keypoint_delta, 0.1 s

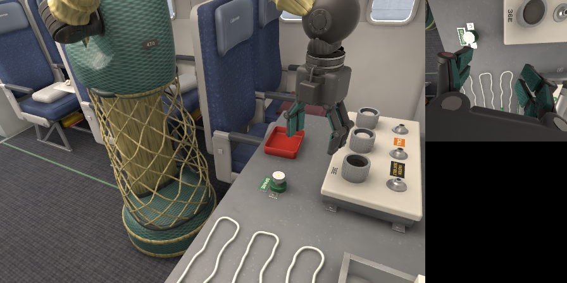R 179 341 492, 0 100 -1, 66 0 -75, 84. Camera 553, -5 56 83, 100 10 0

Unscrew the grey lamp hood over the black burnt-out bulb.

R537503513518501516488500484
